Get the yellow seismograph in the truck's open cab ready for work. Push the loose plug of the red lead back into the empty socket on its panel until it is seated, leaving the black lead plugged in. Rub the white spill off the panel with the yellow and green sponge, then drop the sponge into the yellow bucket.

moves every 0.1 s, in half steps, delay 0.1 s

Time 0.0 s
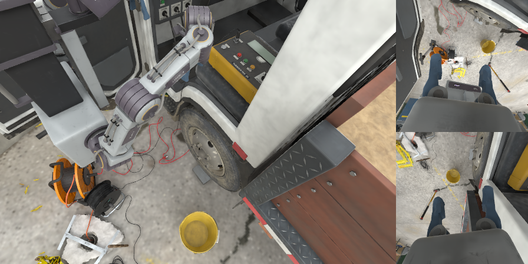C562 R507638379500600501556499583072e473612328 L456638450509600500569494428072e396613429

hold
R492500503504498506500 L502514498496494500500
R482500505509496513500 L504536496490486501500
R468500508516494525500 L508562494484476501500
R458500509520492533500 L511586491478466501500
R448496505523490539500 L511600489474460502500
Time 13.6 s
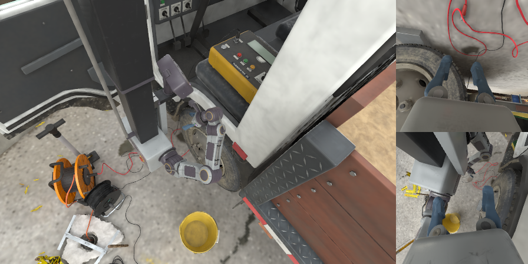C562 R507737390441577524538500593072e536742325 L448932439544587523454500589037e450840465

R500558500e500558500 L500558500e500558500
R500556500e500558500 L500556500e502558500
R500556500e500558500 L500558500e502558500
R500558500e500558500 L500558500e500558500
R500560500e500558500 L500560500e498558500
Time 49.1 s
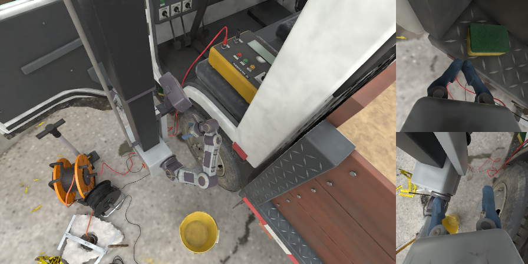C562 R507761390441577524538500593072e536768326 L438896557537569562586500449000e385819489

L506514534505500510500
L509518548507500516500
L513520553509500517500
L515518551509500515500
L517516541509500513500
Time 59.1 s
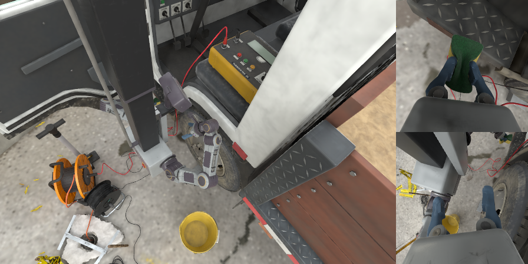C562 R507761390441577524538500593072e536768326 L441891526541572556582498443020e370824470

L538464439458520509500
L536450438458520505500
L532438436458522501504
L526428436460524497500
L522418436463526492500
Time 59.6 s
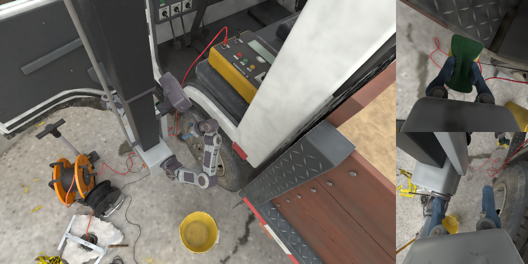C562 R507761390441577524538500593072e536768326 L447883514544585530574484435022e372820474

L520412439465526488500
L518406439467526486507
L520402443469528482500
L522398444471528478500
L525394446472528474500
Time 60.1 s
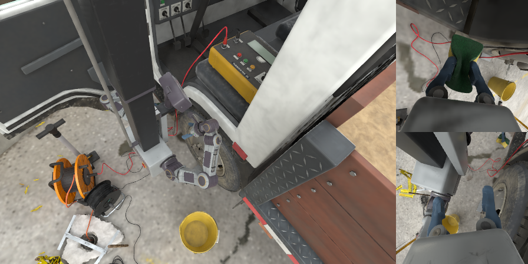C562 R507761390441577524538500593072e536768326 L451866502554584504560464428022e372819474

L525392446474528472505
L525386446474528470500e500490502
L527382446476528467500e500488504
L524378444478528467500
L522372442480528465500
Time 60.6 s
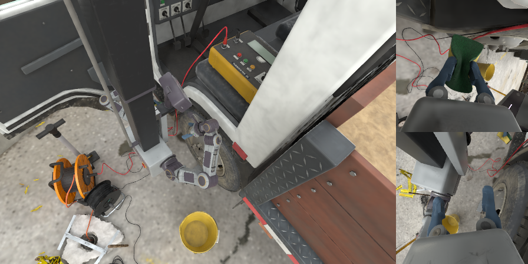C562 R507761390441577524538500593072e536768326 L455845492567571481539444427021e372819474

L518366439480528465500
L512362437482526465500
L506360435482526463500
L500362434484524465500
L496376438486522467500
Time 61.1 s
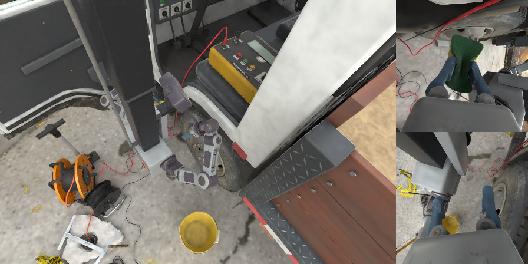C562 R507761390441577524538500593072e536769326 L458820481577552462512430430021e373820475

L495396446488518473500
L496430462491514481500
hold
hold
hold
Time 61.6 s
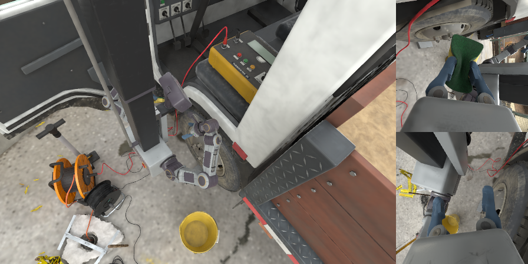C562 R507761390441577524538500593072e536769326 L457804473579538452496425434021e374823477

hold
hold
hold
R500496500 L500494500
R500486500e500486500 L500486500e502488502
